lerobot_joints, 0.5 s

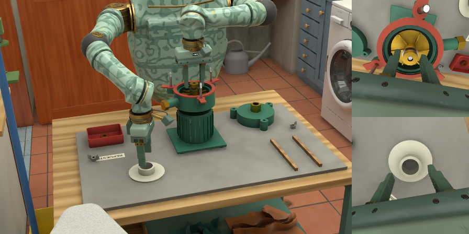R joints 101 26 -108 52 -105 91 -69, 645 -256 76, 0 1 -100, 92 -39 0, 70. L joints 110 1 -88 76 137 -116 -68, 489 -56 223, 0 0 -100, -4 -100 0, 40. Torso joints 273. Base. Camera 1910 -436 836, -87 19 -45, 24 97 -4
{"right_j1.pos": 100.9, "right_j2.pos": 25.5, "right_j3.pos": -108.1, "right_j4.pos": 52.0, "right_j5.pos": -104.8, "right_j6.pos": 90.7, "right_j7.pos": -69.0, "right_grip.pos": 63, "left_j1.pos": 109.7, "left_j2.pos": 0.7, "left_j3.pos": -87.8, "left_j4.pos": 76.1, "left_j5.pos": 137.3, "left_j6.pos": -115.6, "left_j7.pos": -67.7, "left_grip.pos": 36, "t1.pos": 273.3, "forward.pos": 0.0, "left.pos": 0.0, "turn_left.pos": 0.0}

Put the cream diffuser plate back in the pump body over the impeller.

{"right_j1.pos": 100.9, "right_j2.pos": 25.5, "right_j3.pos": -108.1, "right_j4.pos": 52.0, "right_j5.pos": -104.8, "right_j6.pos": 90.7, "right_j7.pos": -69.0, "right_grip.pos": 63, "left_j1.pos": 118.2, "left_j2.pos": 0.2, "left_j3.pos": -99.4, "left_j4.pos": 76.1, "left_j5.pos": 141.9, "left_j6.pos": -103.0, "left_j7.pos": -19.1, "left_grip.pos": 36, "t1.pos": 273.3, "forward.pos": 0.1, "left.pos": 0.0, "turn_left.pos": 0.0}
